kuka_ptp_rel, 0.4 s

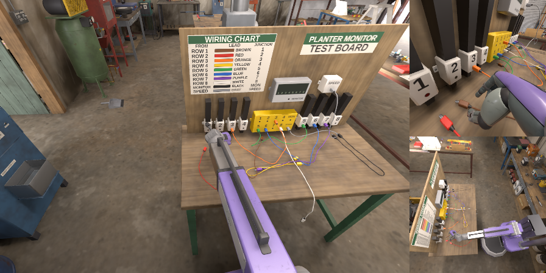R joints 1 79 159 -39 -47 105, 818 -91 919, 51 14 -85, 23 -97 -2, 14, tips 15 24 122, 15 70 123, 6 36 87, -9 31 79, -18 32 71. Torso joints 705. Base. Camera 38 155 1692, 72 -14 -67, -19 -98 0

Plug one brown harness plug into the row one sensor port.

PTP_REL {A1 0.31, A2 -1.77, A3 28.3, A4 -0.45, A5 2.51, A6 0.04}
GRIP(14.3)
